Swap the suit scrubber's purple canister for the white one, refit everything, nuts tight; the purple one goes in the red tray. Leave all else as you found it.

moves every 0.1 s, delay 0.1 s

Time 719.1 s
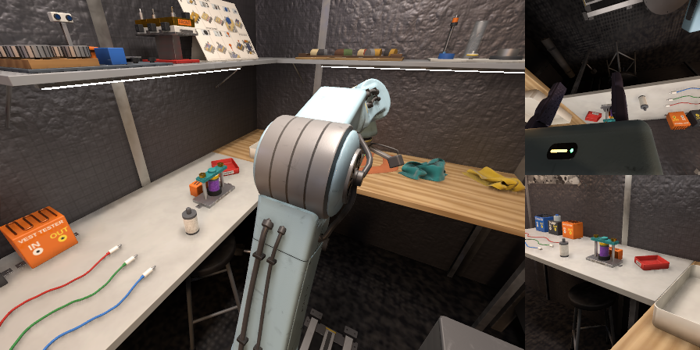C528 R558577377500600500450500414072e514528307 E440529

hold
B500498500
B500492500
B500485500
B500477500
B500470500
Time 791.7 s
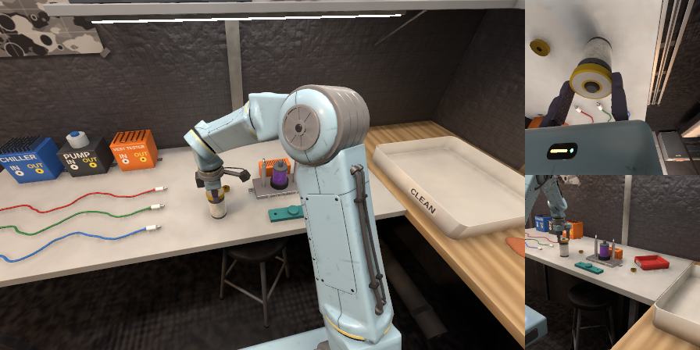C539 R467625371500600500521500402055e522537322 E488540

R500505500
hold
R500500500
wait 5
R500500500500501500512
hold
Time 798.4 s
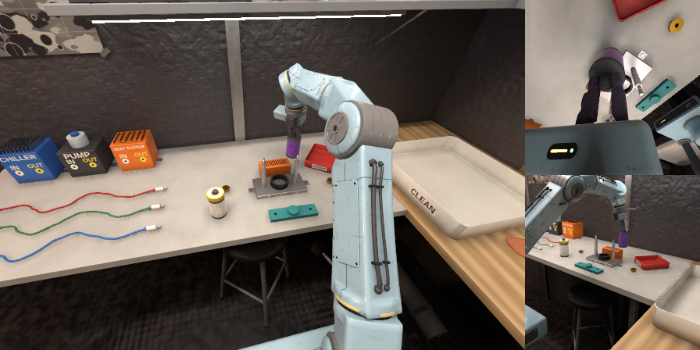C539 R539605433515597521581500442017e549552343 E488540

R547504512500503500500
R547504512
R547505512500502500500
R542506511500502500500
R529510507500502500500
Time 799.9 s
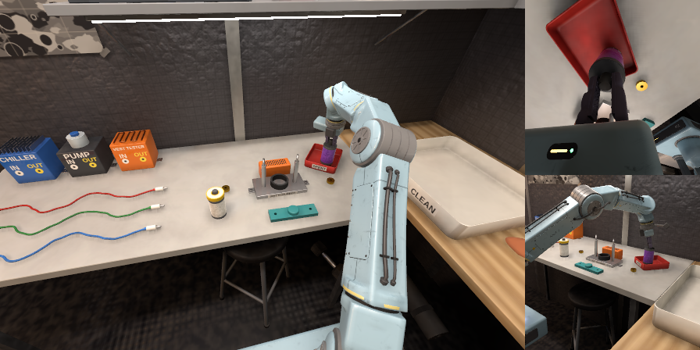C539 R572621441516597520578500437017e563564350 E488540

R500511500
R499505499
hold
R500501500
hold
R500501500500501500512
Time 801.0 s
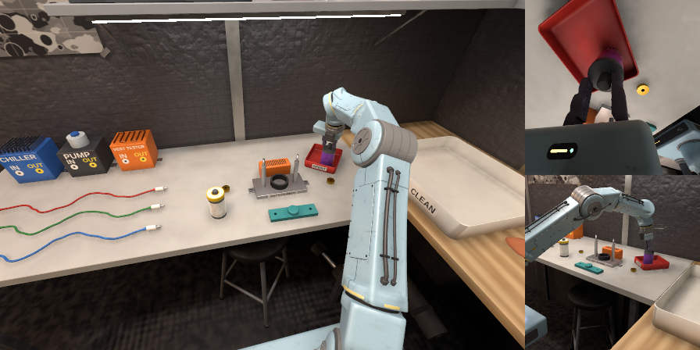C539 R572624441517597520577500437029e564564349 E488540

hold
hold
hold
R501488500
R500476499
R495465496500502501500
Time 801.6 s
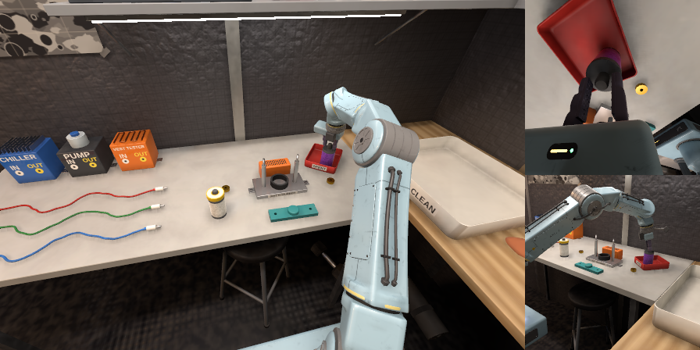C539 R573620441517597520577500437029e563562348 E488540

R489463493499504501500
R477469485498506501500
R464479477497508502500
R456491472497508503500e486476481
R454499470497508502500e487476480
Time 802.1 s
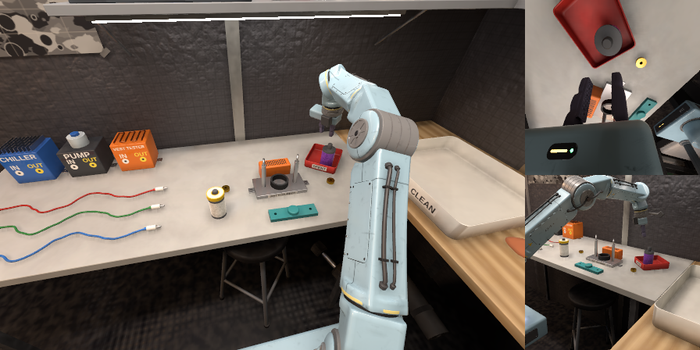C539 R560605433516598516570500429029e556552341 E488540

R453502470498508502500
R450502469498508503500
R451502469498508503500
R452502469497509502500
R452502470498508502500
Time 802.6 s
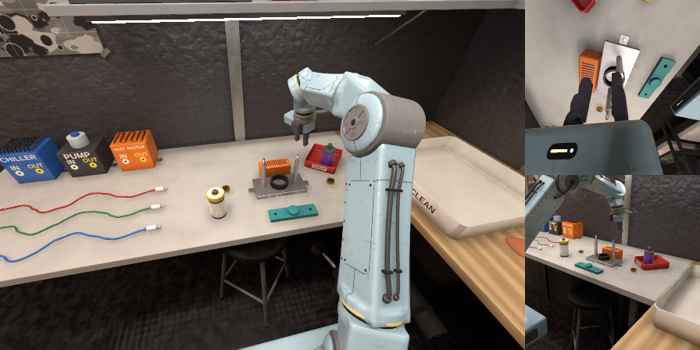C539 R534606416513599510558500419029e546542332 E488540

R451502470498508503500
R452501469498508503500
R452502469498508503500
R453502470498508503500
R452502470498508503500
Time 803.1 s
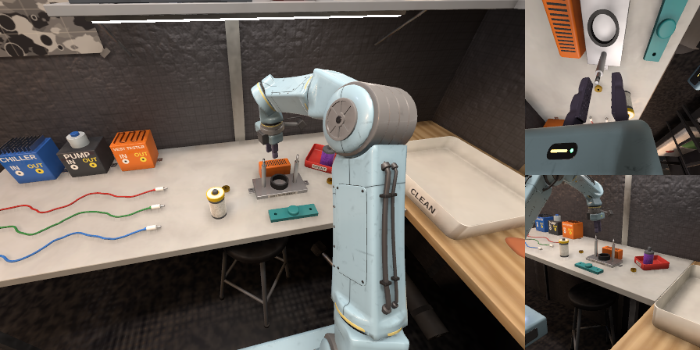C539 R507607399509599505545500411029e536536324 E488540

R452501470499508503500
R452501470499508503500
R453502470499508503500
R453502471499508503500
R458504473499507503500
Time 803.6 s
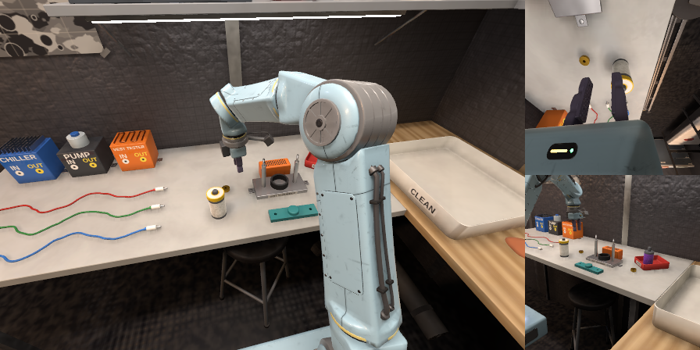C539 R480608382504600502530500405029e526534319 E488540

R465509478499506503500
R477514486499505502500
R489517494499503501500
R497512498
R500504499500501501500
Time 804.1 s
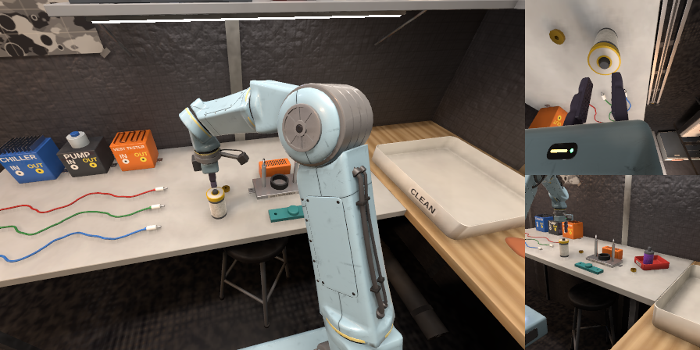C539 R467614374501600500521500402029e522536320 E488540

hold
hold
R500508501
R500517502
R500520503
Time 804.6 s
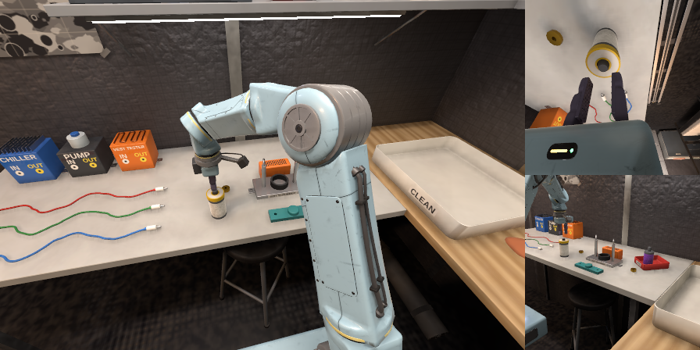C539 R467617374500600500521500402029e522536322 E488540

R500516502e501506509
R500510501
hold
hold
hold
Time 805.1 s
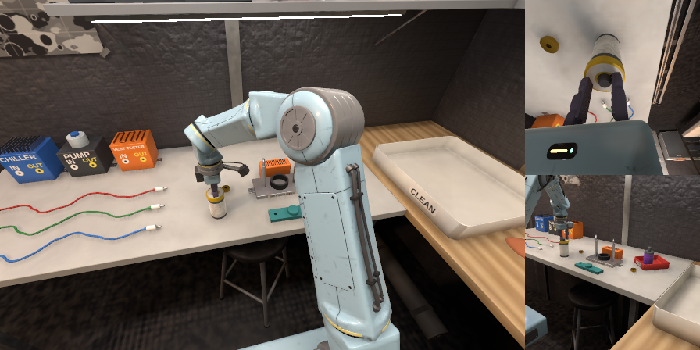C539 R467623375500600500521500402029e522538324 E488540

R500499501500500500484
R499499502
hold
hold
R500500500500499500493
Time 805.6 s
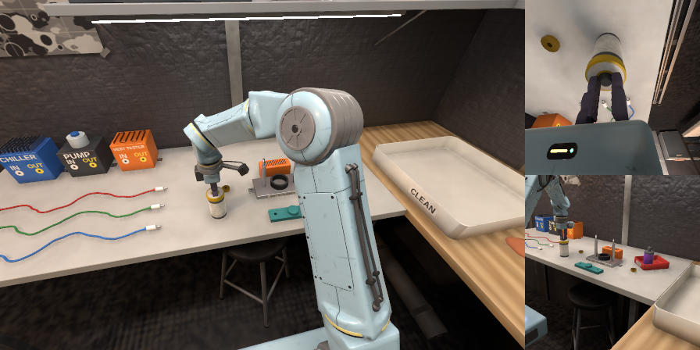C539 R466623376500600500521500402017e522538324 E488540

R500499500500499500493
R501489500500500500500
R505478500
R517476501
R530481504
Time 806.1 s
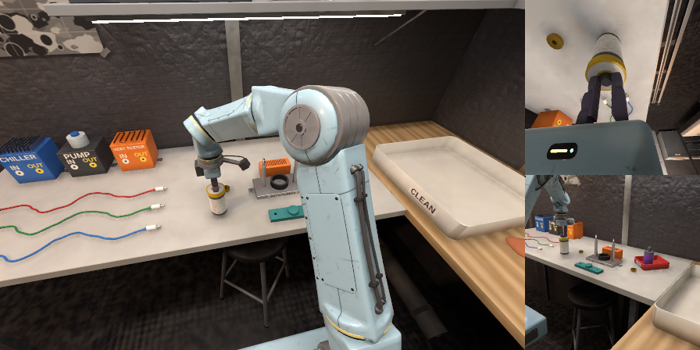C539 R470616376500600500521500402017e524536321 E488540

R541487506
R546491506
R547494507
R547495507
R549494507
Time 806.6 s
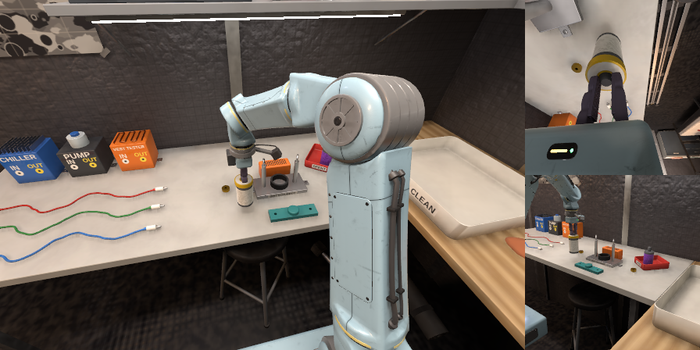C539 R494611379500600500521500402017e536530314 E488540

R548493509
R544493517
R538493526
R526493536500501500500
R516493543
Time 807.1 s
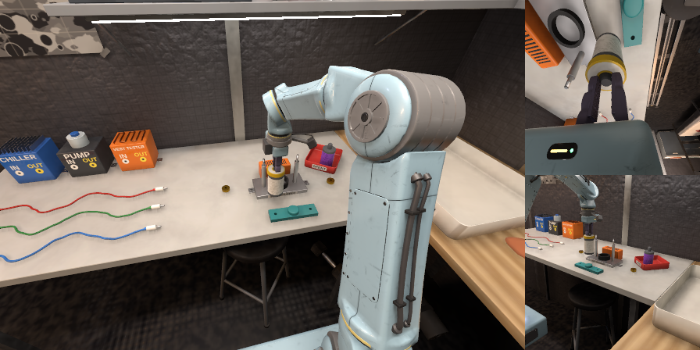C539 R516607391500600500520500402017e543532317 E488540

R508497544
R504501539
R501510525
R500515512
R500510505
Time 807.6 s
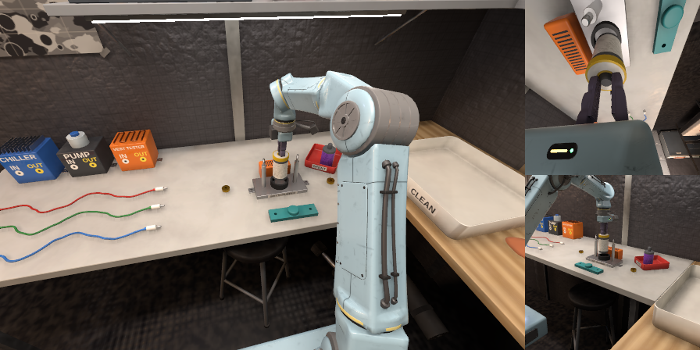C539 R519610408500600500520500402017e543541331 E488540

R500503501
hold
hold
R500500500
R501501500
R501502500
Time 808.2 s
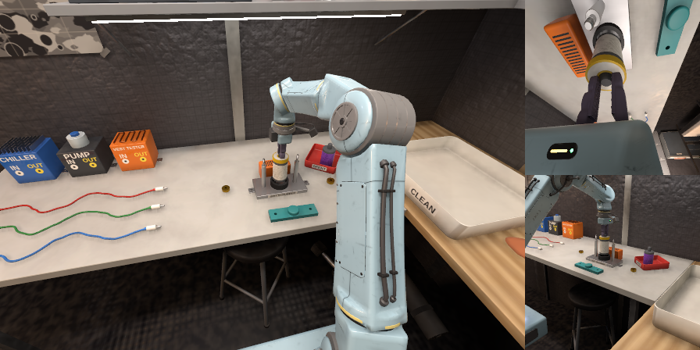C539 R519611408500600500520500402017e544542332 E488540

R501503500
R500504500
R500505500
R500505499
R500505499
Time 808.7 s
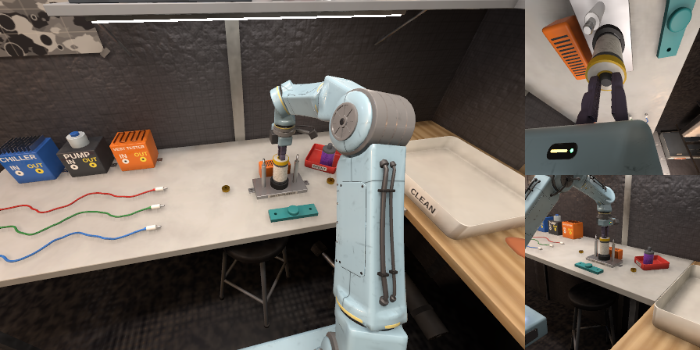C539 R519614408500600500520500402017e544542332 E488540

R500504500
R500505500
R500505500
R500504500
R500504500
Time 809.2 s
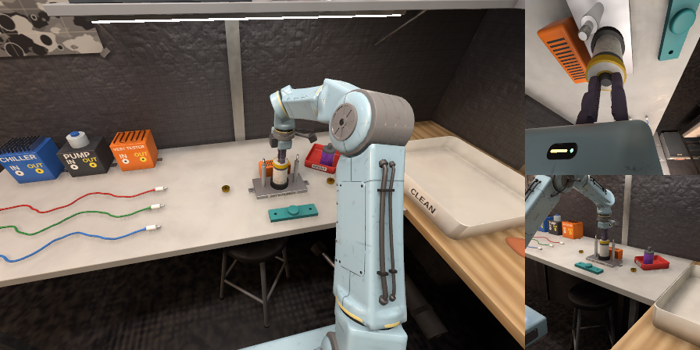C539 R519617408500600500520500402017e544543333 E488540

R500505500
R500505500
hold
hold
R500501500500500500539
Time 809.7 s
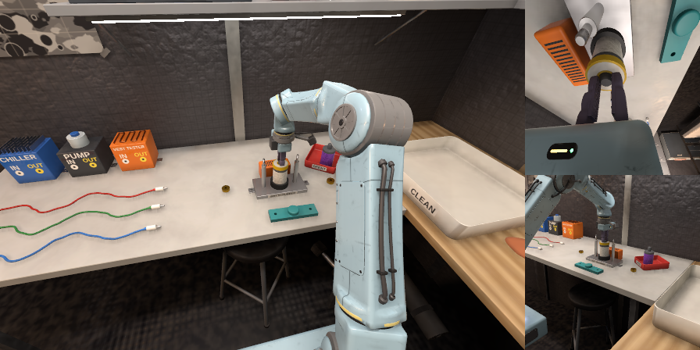C539 R519619408500600500520500402017e544543333 E488540

R500500500
R500500498
R501500496
hold
hold
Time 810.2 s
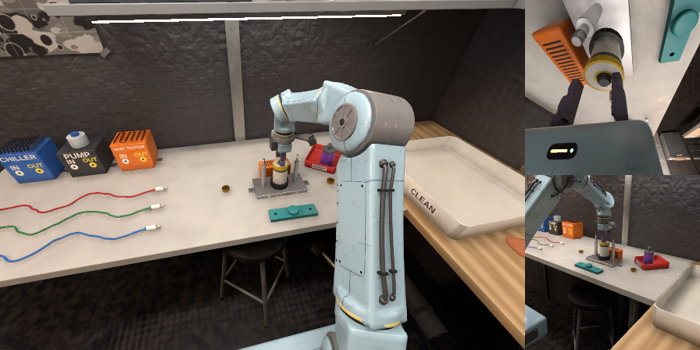C539 R519619407500600500520500402056e544542333 E488540

hold
R500487499
R501476496
R504479484
R508490472
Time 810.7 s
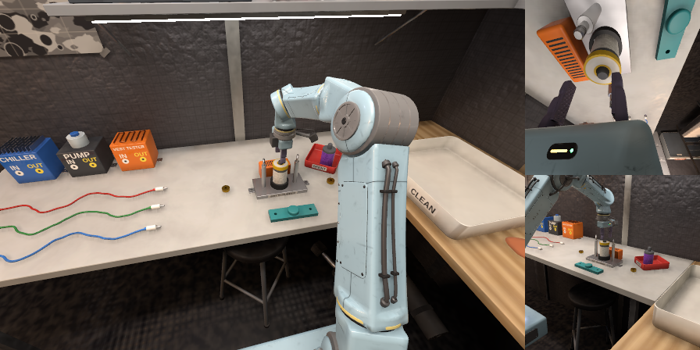C539 R520612405500600500520500402056e544539328 E488540

R511500459500501500500
R513509450
R515517446
R514523449
R511533460500501499500
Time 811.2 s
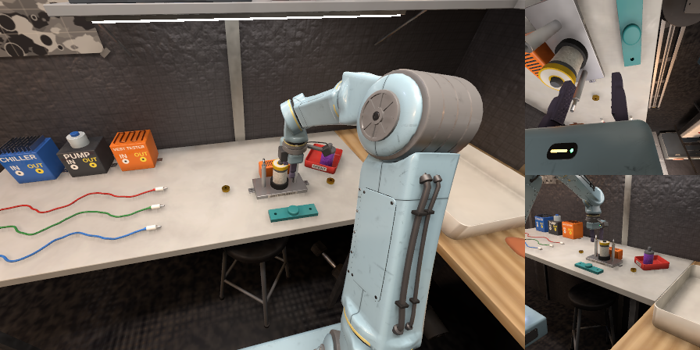C539 R527616381500600501519501402056e546528308 E488540

R507541472
R504537486
R502527494
R500514499
hold
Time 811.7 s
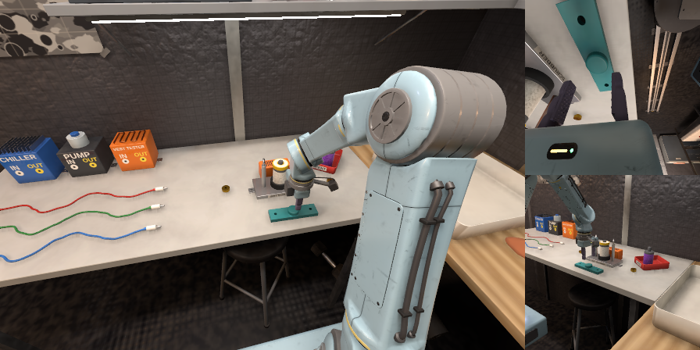C539 R529634370500600500518500402056e547529310 E488540

R500500500
hold
R500501500
R500507501
R500515501
R500520501499501501500
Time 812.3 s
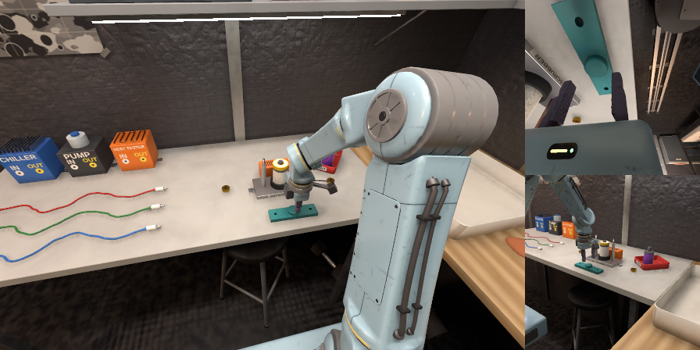C539 R529636370500600501518500402056e547530313 E488540

R500520501
R500518502500500500500
R500515501
R500509500
hold
